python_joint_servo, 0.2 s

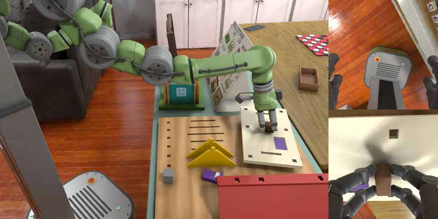R joints 45 28 28 42 146 101 69, 505 -637 90, 14 -20 -97, 83 56 0, 15, tips 18 -15 145, 18 16 145, -18 16 145, -18 -16 145. L joints -13 -36 73 76 119 149 -128, 401 122 127, 0 0 -100, 17 -98 0, 126, tips 18 74 147, 18 -74 147, -18 -74 147, -18 74 147. Torso joints 706. Base. Camera -244 -920 679, 56 60 -57, 71 -70 -4
right.servo_j([0.785, 0.492, 0.487, 0.733, 2.555, 1.761, 1.213])
right.gripper.move(0.015)
right.move_thumb(0.018, -0.015, 0.145)
right.move_index(0.018, 0.016, 0.145)
right.move_middle(-0.018, 0.016, 0.145)
right.move_ring(-0.018, -0.016, 0.145)
left.servo_j([-0.223, -0.624, 1.269, 1.329, 2.080, 2.600, -2.237])
left.gripper.move(0.126)
left.move_thumb(0.018, 0.074, 0.147)
left.move_index(0.018, -0.074, 0.147)
left.move_middle(-0.018, -0.074, 0.147)
left.move_ring(-0.018, 0.074, 0.147)
torso.move(0.706)
base.move(0.000, 0.000, 0.000)

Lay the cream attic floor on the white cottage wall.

right.servo_j([0.784, 0.478, 0.584, 0.756, 2.484, 1.908, 1.140])
right.gripper.move(0.000)
right.move_thumb(0.018, 0.010, 0.132)
right.move_index(0.018, -0.020, 0.124)
right.move_middle(-0.018, -0.020, 0.124)
right.move_ring(-0.018, 0.019, 0.125)
left.servo_j([-0.222, -0.625, 1.268, 1.332, 2.082, 2.599, -2.237])
